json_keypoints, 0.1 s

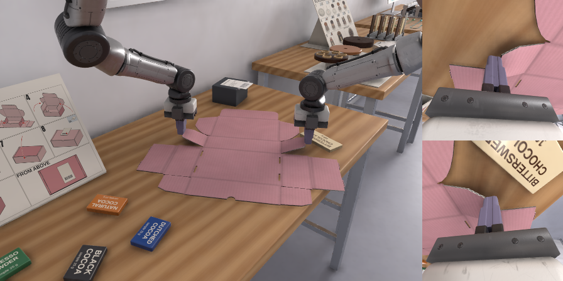R 137 -244 844, 0 -1 -100, -47 -88 1, 0. L 324 112 843, 1 1 -100, -47 -89 -1, 0. Base. Camera -633 305 1351, 83 -25 -49, -30 -95 -1
{"right": {"points": [137.7, -243.0, 963.5, 142.0, -235.6, 843.4, 132.6, -253.2, 843.6]}, "left": {"points": [323.8, 110.2, 963.4, 319.8, 102.9, 843.2, 329.1, 120.6, 843.5]}, "base": [0.0, 0.0, 0.000]}

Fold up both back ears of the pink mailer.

{"right": {"points": [142.7, -233.4, 977.5, 147.5, -224.6, 857.5, 138.2, -242.3, 857.5]}, "left": {"points": [318.6, 98.8, 976.4, 313.6, 89.6, 856.4, 323.4, 108.3, 856.4]}, "base": [0.1, -0.1, 0.000]}
